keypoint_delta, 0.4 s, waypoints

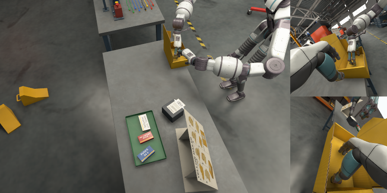R 181 1327 1432, -13 99 0, -10 -1 -99, 102, tips 20 -4 153, 29 120 154, 6 118 154. L 216 1186 1205, -21 87 45, 52 49 -70, 56, tips 21 -20 153, 30 -96 154, 6 -96 154. Base. Camera 2149, -6 81 58, 100 8 0

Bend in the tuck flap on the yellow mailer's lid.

R499515502501500497502502506t501503501i501498501m500499500 L498460447474452597460416537t500500500i500500500
